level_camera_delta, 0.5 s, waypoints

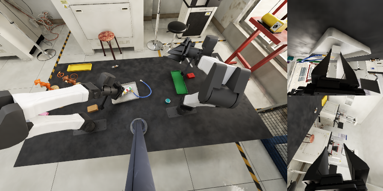R 155 395 475, -90 4 43, -23 -89 -39, 50. L -172 602 311, 41 80 45, -65 -9 76, 21. Camera 625, 0 89 46, 100 0 0

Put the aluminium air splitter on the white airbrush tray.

L502502503501500499490
